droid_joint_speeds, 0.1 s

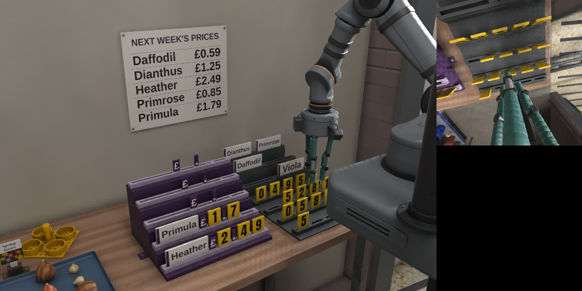R joints 74 -89 35 121 -6 28 -23, 412 -65 116, 0 1 -100, 50 -86 -1, 30. Torso joints 823. Base. Camera -351 717 623, 80 -48 -36, -52 -86 -2

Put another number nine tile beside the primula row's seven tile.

[0.58, 0.10, 0.14, -0.18, -0.01, 0.04, -0.69, 0.77, -0.008, 0.000, 0.000, 0.00]
